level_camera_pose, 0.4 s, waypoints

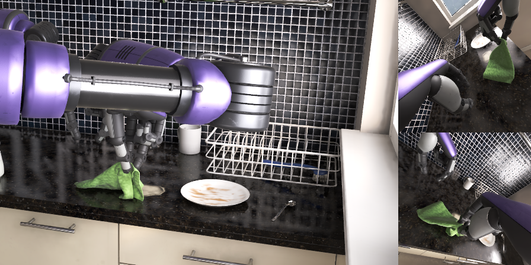R -173 501 1437, 3 100 5, 44 -6 90, 0, tips 26 66 219, 42 90 220, 12 91 220, -17 75 98, -39 74 89. L -341 500 1699, -4 100 0, -100 -4 -9, 45, tips 26 -47 218, 41 -117 220, 11 -117 219, -17 -70 115, -37 -69 104. Camera 614, 1 27 96, 100 -4 0
R457625609503600505544494590000t500500500i500500500m500500500r500500500l500500500 L415625675496600500400496491045t500500500i500500500m500500500r500500500l500500500

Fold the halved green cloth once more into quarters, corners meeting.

R456625609502600505541495591000t503527490i496487495m499488494r499500500l501499501 L421629653494600499401494488045
